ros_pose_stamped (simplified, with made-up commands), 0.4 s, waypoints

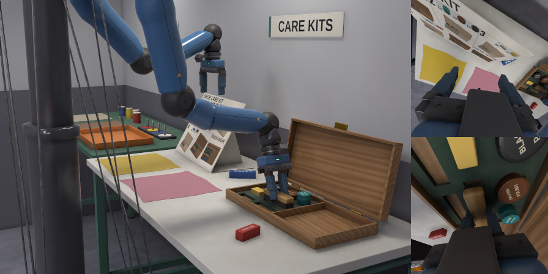R 427 -377 47, -9 -33 -94, 97 -25 -1, 31. L 623 138 312, 0 0 -100, 0 -100 0, 94. Base. Camera -696 -1292 525, 65 73 -20, 74 -67 0
right_pose: {position: {x: 0.4270, y: -0.3773, z: 0.0473}, orientation: {x: 0.779, y: 0.602, z: -0.140, w: 0.104}}
right_gripper: {position: 0.0312}
left_pose: {position: {x: 0.6234, y: 0.1376, z: 0.3117}, orientation: {x: -1.000, y: 0.000, z: 0.000, w: 0.000}}
left_gripper: {position: 0.0940}
base: {forward: 0.0000, left: 0.0000, turn_left: 0.000}

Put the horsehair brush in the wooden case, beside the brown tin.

right_pose: {position: {x: 0.4274, y: -0.3773, z: 0.0369}, orientation: {x: 0.780, y: 0.602, z: -0.140, w: 0.105}}
right_gripper: {position: 0.0274}
left_pose: {position: {x: 0.6231, y: 0.1376, z: 0.3118}, orientation: {x: -1.000, y: 0.000, z: 0.000, w: 0.000}}
base: {forward: 0.0001, left: 0.0000, turn_left: 0.000}
